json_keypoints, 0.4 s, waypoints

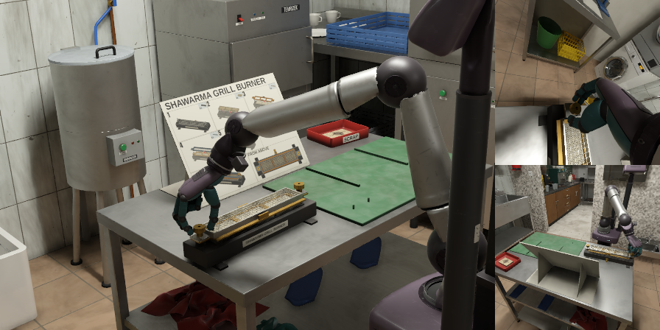R 495 327 90, 0 -2 -100, 42 91 -2, 31, tips 16 24 124, 24 69 125, 7 70 125, -10 40 66, -21 40 59. Base. Camera -673 1021 751, 76 -54 -36, -59 -80 -5
{"arm": {"points": [495.3, 329.6, 210.2, 484.8, 303.6, 90.8, 506.1, 349.7, 89.7], "thumb": [15.5, 23.8, 124.2], "index": [23.6, 69.4, 124.9], "middle": [6.5, 69.6, 125.1], "ring": [-9.7, 39.9, 66.1], "little": [-21.2, 39.5, 59.1]}, "base": [0.0, 0.0, 0.000]}

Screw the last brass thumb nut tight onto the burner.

{"arm": {"points": [496.1, 328.1, 212.1, 510.8, 307.9, 92.2, 482.5, 347.6, 92.0], "thumb": [14.9, 25.8, 124.2], "index": [23.6, 67.5, 125.0], "middle": [6.5, 67.2, 125.1], "ring": [-9.8, 40.1, 65.6], "little": [-20.9, 39.5, 59.2]}, "base": [0.0, -0.1, 0.000]}
